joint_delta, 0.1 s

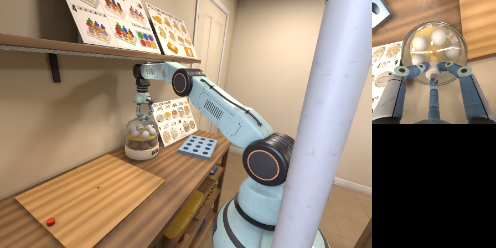R joints 17 55 36 0 83 -60, 659 -209 229, 3 -3 -100, 74 68 0, 21, tips 0 -19 147, 15 8 146, -17 10 146. Torso joints 317. Base. Camera 11 479 540, 44 -83 -34, -87 -49 8

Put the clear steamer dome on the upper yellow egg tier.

R499515476499515501485t499518491i484488490m519485488
